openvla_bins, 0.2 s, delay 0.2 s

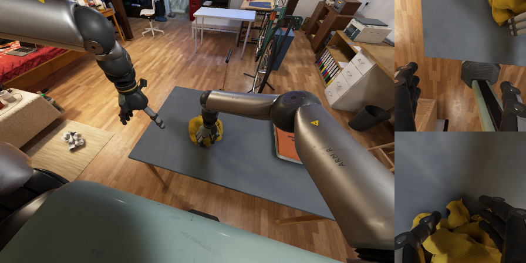R 57 55 776, 0 61 79, -97 19 -14, 60, tips 0 -40 145, 23 38 147, 0 38 147, -23 38 147. L -209 -40 526, 0 60 80, 96 21 -16, 126, tips 0 76 145, 23 -74 147, 0 -74 147, -23 -74 147. Base. Head 16 53. Camera 707, 0 -60 -80

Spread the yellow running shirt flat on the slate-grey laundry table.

129 132 137 128 128 128 112 128 124 129 128 130 128 128 130 128 128 130 128 128 128 128 128 128 128 255 128 128 128 128 128 128 128 128 128 128 128 128 128 128 128 128 128
